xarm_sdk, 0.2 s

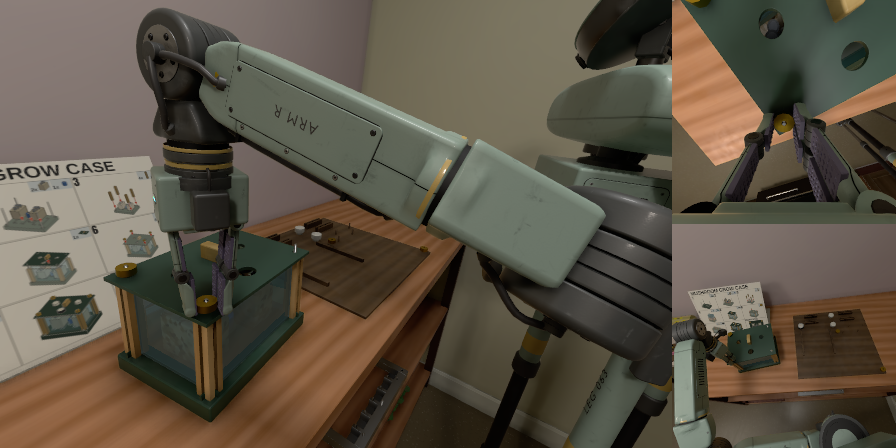R 624 329 177, 0 0 -100, -61 -79 0, 22. Base. Camera 401 585 395, 27 -90 -34, -94 -32 11
arm.set_servo_cartesian([623.9, 328.9, 176.7, 179.8, 0.0, -37.4])
arm.set_gripper_position(159)
base.move(0.0, 0.0, 0.0)

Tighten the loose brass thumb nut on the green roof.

arm.set_servo_cartesian([625.9, 329.1, 176.7, 180.2, -0.3, -62.9])
arm.set_gripper_position(73)
base.move(0.0, 0.1, 0.0)
